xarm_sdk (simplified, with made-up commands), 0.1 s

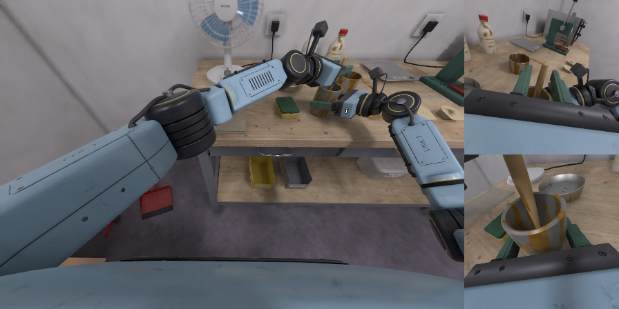R 606 -310 46, 71 63 -31, 67 -75 0, 72. L 596 -319 161, 44 -89 -11, -90 -44 0, 35. Camera 97 1 354, 63 1 -78, 1 -100 0
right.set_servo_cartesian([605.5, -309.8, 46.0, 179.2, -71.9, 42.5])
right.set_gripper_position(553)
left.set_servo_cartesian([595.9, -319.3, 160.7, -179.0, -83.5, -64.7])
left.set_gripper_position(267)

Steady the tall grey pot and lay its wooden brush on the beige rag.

right.set_servo_cartesian([605.4, -309.7, 46.0, 178.9, -71.9, 42.8])
right.set_gripper_position(476)
left.set_servo_cartesian([595.8, -319.2, 160.8, -179.0, -83.6, -64.6])
left.set_gripper_position(0)
